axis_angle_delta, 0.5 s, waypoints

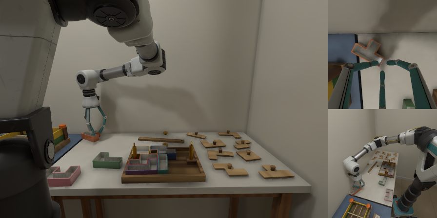R 563 -86 57, 6 -3 -100, -75 -66 -3, 30, tips 0 -21 200, 18 11 200, -19 11 199. Base. Camera -336 -197 382, 93 -29 -24, -30 -95 -1

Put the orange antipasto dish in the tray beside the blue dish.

position: -0.1 -0.1 -0.4; rotation: 0.35 -0.91 0.22 0.5; gripper: 3.0; thumb: 0.0 0.0 0.0; index: 0.0 0.0 0.0; middle: 0.0 0.0 0.0
base: 0.0 0.0 0.0
